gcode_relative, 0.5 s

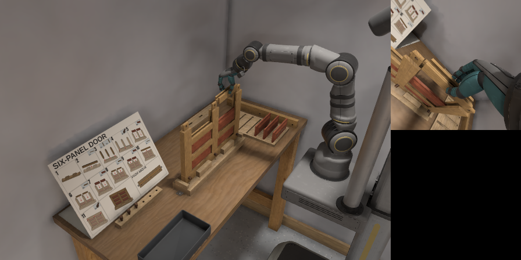R 520 44 327, -2 -4 -100, 100 2 -2, 17, tips 13 24 105, 18 54 106, 3 54 106. Base. Camera -109 1132 979, 49 -67 -56, -81 -59 0

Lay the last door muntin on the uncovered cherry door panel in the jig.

G91 G1 X0.1 Y-1.2 Z-23.3 A2.3 B-0.1 C-0.1 S2.4
